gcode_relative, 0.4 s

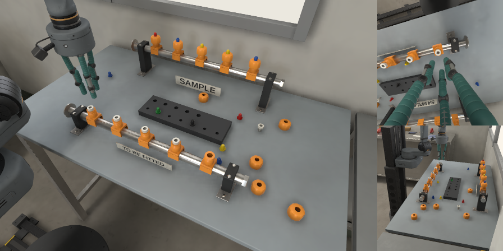R 397 -102 158, 1 0 -100, -47 88 0, 29. Base. Camera -5 -618 600, 64 30 -71, 43 -90 1

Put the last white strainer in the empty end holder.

G91 G1 X11.9 Y-0.5 Z4.0
